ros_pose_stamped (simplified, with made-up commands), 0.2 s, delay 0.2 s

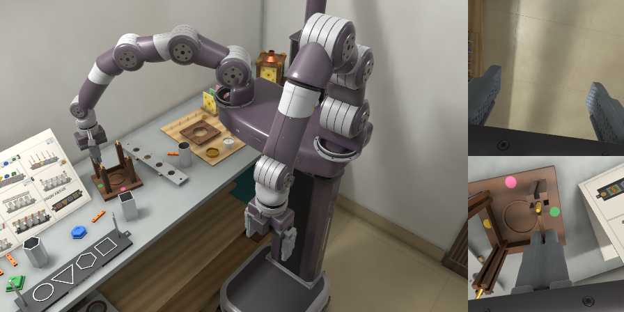R 389 -566 155, 1 1 -100, 97 -25 1, 3. L 389 208 332, 0 0 -100, 0 100 0, 94. Base. Camera 884 546 1108, -57 -51 -65, -66 75 -1
right_pose: {position: {x: 0.3895, y: -0.5658, z: 0.1553}, orientation: {x: 0.792, y: 0.611, z: 0.007, w: 0.001}}
right_gripper: {position: 0.0027}
left_pose: {position: {x: 0.3887, y: 0.2076, z: 0.3321}, orientation: {x: 0.000, y: -1.000, z: -0.001, w: 0.001}}
left_gripper: {position: 0.0940}
base: {forward: 0.0000, left: 0.0000, turn_left: 0.000}

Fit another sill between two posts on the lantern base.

right_pose: {position: {x: 0.3902, y: -0.5657, z: 0.1468}, orientation: {x: 0.791, y: 0.611, z: 0.007, w: 0.002}}
right_gripper: {position: 0.0000}
left_pose: {position: {x: 0.3886, y: 0.2080, z: 0.3321}, orientation: {x: 0.000, y: -1.000, z: -0.001, w: 0.001}}
base: {forward: 0.0001, left: -0.0001, turn_left: 0.000}
